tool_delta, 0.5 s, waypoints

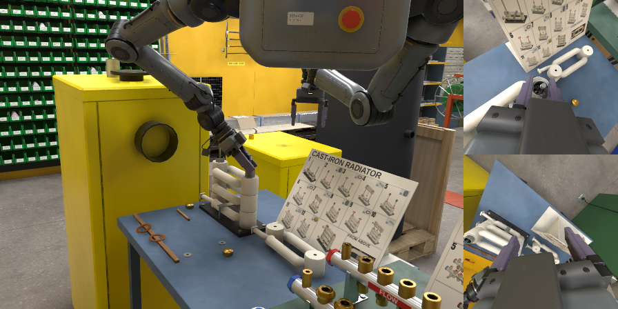R 279 260 1448, 0 100 0, 98 0 -18, 94. L 73 384 1293, 65 74 -16, -24 0 -97, 32. Base. Camera 608, 1 26 97, 100 -3 0

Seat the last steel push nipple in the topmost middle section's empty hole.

R500500500 L492501509500500500490 B500500500
